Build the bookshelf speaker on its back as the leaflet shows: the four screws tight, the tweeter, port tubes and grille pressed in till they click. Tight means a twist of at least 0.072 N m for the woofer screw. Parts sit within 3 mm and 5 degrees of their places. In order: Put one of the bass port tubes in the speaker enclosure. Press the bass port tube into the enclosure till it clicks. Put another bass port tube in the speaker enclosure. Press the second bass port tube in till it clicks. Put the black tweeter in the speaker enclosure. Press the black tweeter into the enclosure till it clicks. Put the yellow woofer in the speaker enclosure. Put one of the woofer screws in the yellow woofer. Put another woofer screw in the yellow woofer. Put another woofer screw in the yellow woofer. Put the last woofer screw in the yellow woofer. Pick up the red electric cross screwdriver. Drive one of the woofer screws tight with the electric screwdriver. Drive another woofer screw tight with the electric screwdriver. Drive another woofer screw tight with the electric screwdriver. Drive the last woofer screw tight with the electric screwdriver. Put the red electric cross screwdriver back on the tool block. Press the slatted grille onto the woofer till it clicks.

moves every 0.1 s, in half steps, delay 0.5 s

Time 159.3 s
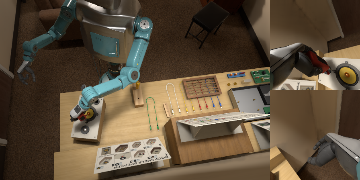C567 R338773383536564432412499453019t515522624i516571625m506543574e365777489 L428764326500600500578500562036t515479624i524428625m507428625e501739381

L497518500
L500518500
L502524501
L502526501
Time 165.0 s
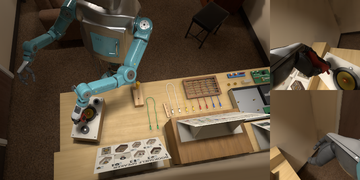C567 R338773383536564432412499453019t515522624i516571625m506543574e365777489 L427769325501600502544498590036t513479624i525428625m507428626e496741384

L497500508501506498500
L491492513501512498500
L480492528501520498500
L469494540500526500500e500498500
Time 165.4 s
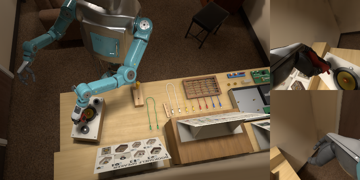C567 R338773383536564432412499453019t515522624i516571625m506543574e365777489 L427767324500600501545499589036t514479624i524428625m506428626e496741383

L461500548500530500500e502494497
L461500548500532500500e498494499
L463500545502532501500e496494499
L465498542502530501500e497490498
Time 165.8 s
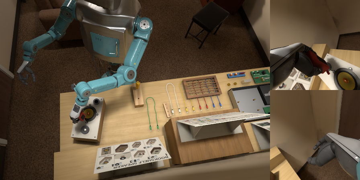C567 R338773383536564432412499453019t515522624i516571625m506543574e365777489 L426765326501600501549498587036t515479624i524428625m506429625e496740383

L475498531500522500500e497490498
L484498523500516500500
L492498511
Lt502468489
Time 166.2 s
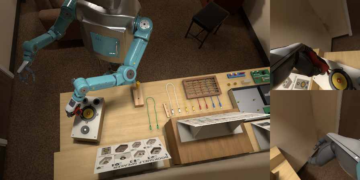C567 R338773383536564432412499453019t515522624i516571625m506543574e365777489 L418764336502600501568498573036t515479624i524428625m506429625e496739383

hold
hold
hold
hold
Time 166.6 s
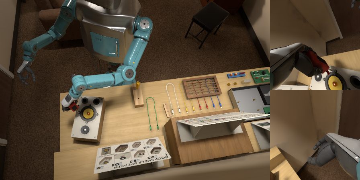C567 R338773383536564432412499453019t515522624i516571625m506543574e365777489 L413764342502600500578498563036t515479624i524428625m506429625e495738383

hold
L502508501502500501500
L502518501
L502522501
L500518500
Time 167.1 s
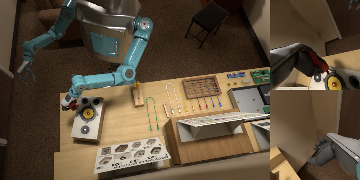C567 R338773383536564432412499453019t515522624i516571625m506543574e365777489 L413765342502600501578498562036t514479624i524428625m506428625e495738383

L500518500
L502526501500500500500
L503526500
L504526498
Lt504468491
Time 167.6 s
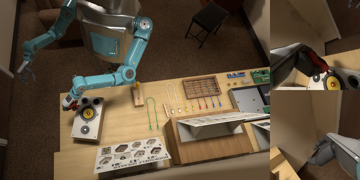C567 R338773383536564432412499453019t515522624i516571625m506543574e365777489 L413768342501600501578499562036t514479624i524428625m506428625e495740384

L502528497
hold
L504526498
hold
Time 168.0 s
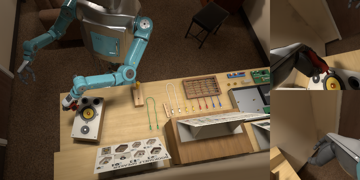C567 R338773384536564432412499453019t515522624i516571625m506543574e365777489 L413768343499600500578500562036t514479624i524428625m506429625e496741384

hold
hold
L504526498
hold
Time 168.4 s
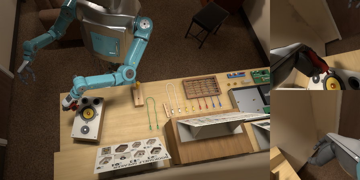C567 R338773384536564432412499453019t515522624i516571625m506543574e365777489 L412768343500600500578500562036t515479624i524428625m506429625e495741384

L504528498
hold
L504526498
hold
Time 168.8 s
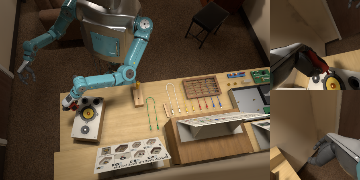C567 R338773384536564432412499453019t515522624i516571625m506543574e365777489 L412769343500600501578500562036t515479624i524428625m506429625e496741384

hold
hold
hold
hold
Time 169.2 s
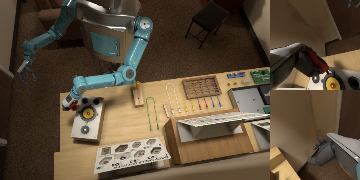C567 R338773384536564432412499453019t515522624i516571625m506543574e365777489 L412769343500600500578500562036t515480624i524428625m506429625e496741384

hold
hold
hold
hold
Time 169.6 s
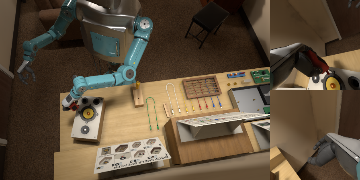C567 R338773384536564432412499453019t515522624i516571625m506543574e365777489 L412769343500600501578500562036t515480624i524428625m506429625e496741384

hold
hold
hold
hold
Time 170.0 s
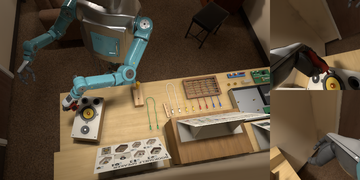C567 R338773384536564432412499453019t515522624i516571625m506543574e365777489 L412769343500600501578500562036t515480624i524428625m506429625e496741384

hold
hold
Lt493467490i499517496m501510497
Lt485467490i500518496m501507498
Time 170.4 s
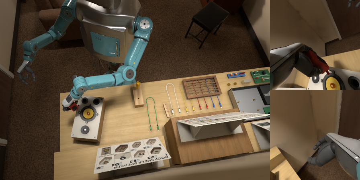C567 R338773384536564432412499453019t515522624i516571625m506543574e365777489 L412769343500600501578500562036t515480624i524428625m506429625e496741384

Lt483467490m501506498
Lt482467489
L500520500501500498500t481467489
L500518500501496498500t480467488
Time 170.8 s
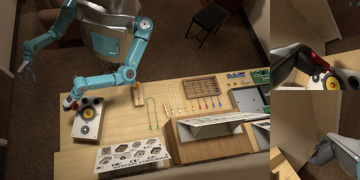C567 R338773384536564432412499453019t515522624i516571625m506543574e365777489 L413769342500600501577500563034t528480624i522428625m505435623e496741384

L500516500501488498500t479467488i501518495
L501512498501482498500
L501510498501478498500e497498500
L502506497501476498500t482467489m501509497e498490496
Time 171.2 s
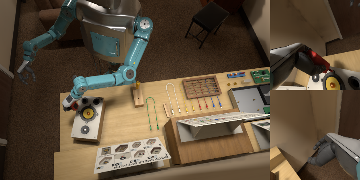C567 R338773384536564432412499453019t515522624i516571625m506543574e365777489 L413769342500600501577500564034t529480624i521427625m506434624e496741384

L502504497500474497500i501517496e497482493
L502500497500474497500e497478493
L502498497501478498500e499478494
L502498497500486500500t488468488i499515496m500513495
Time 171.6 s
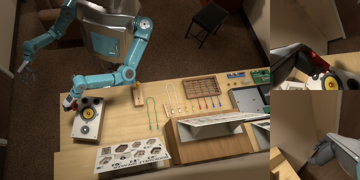C567 R338773384536564432412499453019t515522624i516571625m506543574e365777489 L413769343499600501569500572035t524480624i522427625m506433624e495742385

L503496500500492500500e501488496
hold
L501494498t493468489
L503488500e503488495
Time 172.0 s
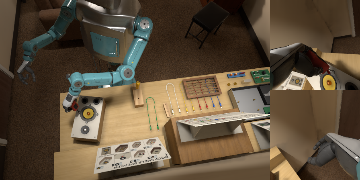C567 R338773384536564432412499453019t515522624i516571625m506543574e365777489 L413769342500600501553499585036t516480624i524428625m507430625e494738384

L503484500e505484493
L500478500e503484495
L500476500t495468490m499515495
Lt506468490i497516496m498515494
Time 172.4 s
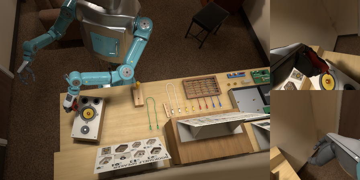C567 R338773383536564432412499453019t515522624i516571625m506543574e365777489 L413769342500600501544499590036t512480624i525429625m507429625e493736383

hold
hold
hold
hold
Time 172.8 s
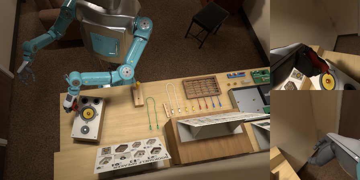C567 R338773383536564432412499453019t515522624i516571625m506543574e365777489 L413769342500600502544498590036t512480624i525428625m507429625e494735382

hold
L502504501
L503504502
L502504501
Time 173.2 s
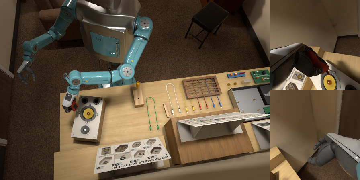C567 R338773384536564432412499453019t515522624i516571625m506543574e365777489 L413765342499600501546499589036t515480624i524428625m506429625e494733382

Lt502468490m500515495
hold
hold
L507490505500504500500
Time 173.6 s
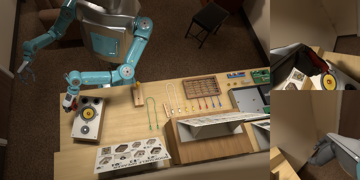C567 R338773383536564432412499453019t515522624i516571625m506543574e365777489 L413766342500600502546499589036t515480624i524428625m506429625e494734382

L513486512500510500500
L527488521500518500500
L537494531500526500500
L545498537500532500500
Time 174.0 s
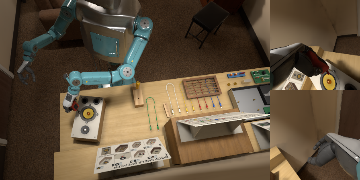C567 R338773383536564432412499453019t515522624i516571625m506543574e365777489 L413767342500600502546499589036t514480624i524428625m507429625e494734382

L548498539500534500500
L547498538501532498500
L542498535501528498500
L530498526503522500500
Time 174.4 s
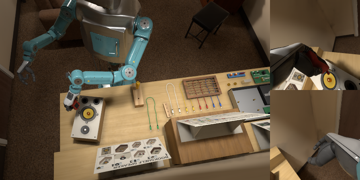C567 R338773383536564432412499453019t515522624i516571625m506543574e365777489 L416765344500600501552499585036t514480624i524428625m507429625e498735381

L522498518502516501500
L510498510
hold
L499498502501500498500
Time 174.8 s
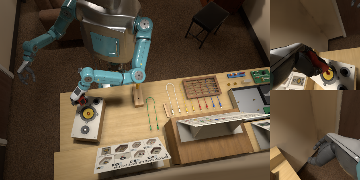C567 R338773383536564432412499453019t515522624i516571625m506543574e365777489 L425765352500600501570499571036t514480624i524428625m507429625e511739379

hold
L500498500
hold
hold
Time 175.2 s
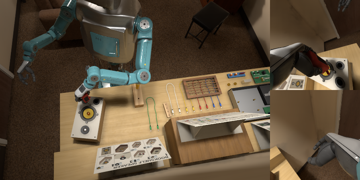C567 R338773383536564432412499453019t515522624i516571625m506543574e365777489 L430765356500600501578499563036t514480624i524428625m507429625e518741379

hold
Lt502468490
L500494500
L499492502
hold
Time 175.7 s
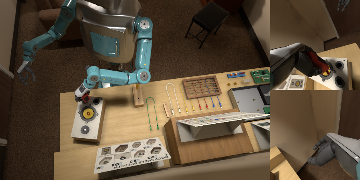C567 R338773383536564432412499453019t515522624i516571625m506543574e365777489 L430765356501600502578498563036t514480624i524428625m507429625e518741379

hold
hold
L498508499
L497516500499500502500
L497520500e506506502
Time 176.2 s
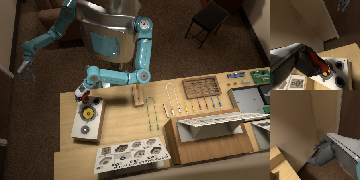C567 R338773383536564432412499453019t515522624i516571625m506543574e365777489 L430765356501600502578498563036t513479624i524429625m507429625e517740378

L500518500
L501518498
L500520500
L500522500
L503522500
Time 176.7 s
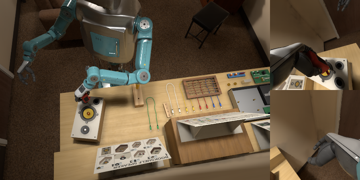C567 R338773383536564432412499453019t515522624i516571625m506543574e365777489 L430767357500600501578499562036t513479624i524429625m507429625e517741379

hold
L503522500
hold
L503522500
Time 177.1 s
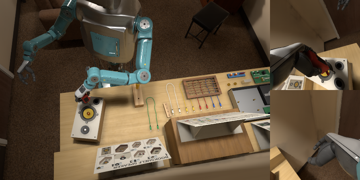C567 R338773384536564432412499453019t515522624i516571625m506543574e365777489 L429768357499600501578500563036t512479624i524429625m507428625e518742379

Lt505468490
L503522500
L503524500
hold
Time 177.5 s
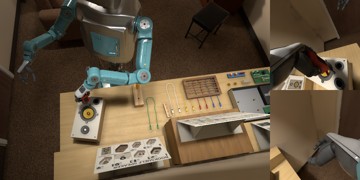C567 R338773384536564432412499453019t515522624i516571625m506543574e365777489 L429768356499600501578500563036t512479624i524429625m507428625e518742379

hold
hold
hold
hold
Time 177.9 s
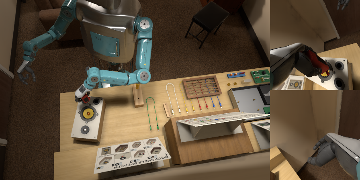C567 R338773384536564432412499453019t515522624i516571625m506543574e365777489 L429769356499600500578500563036t512479624i524429625m507428625e518742379

hold
hold
hold
hold
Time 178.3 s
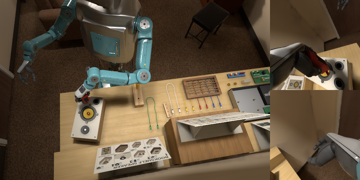C567 R338773384536564432412499453019t515522624i516571625m506543574e365777489 L429769356499600500578500563036t512479624i524429625m507428625e518742379

hold
hold
hold
hold
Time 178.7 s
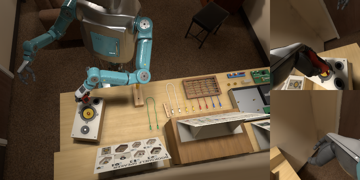C567 R338773384536564432412499453019t515522624i516571625m506543574e365777489 L429769356499600501578500563036t512479624i524429625m507428625e518742379

hold
hold
hold
hold
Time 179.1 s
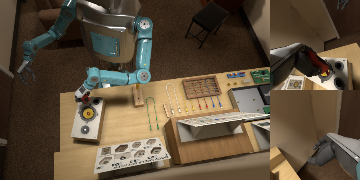C567 R338773384536564432412499453019t515522624i516571625m506543574e365777489 L429769356499600501578500563036t512479624i524429625m507428625e518742379

hold
Lt495468489i499518495m500512495
hold
Lt489467489m500509496
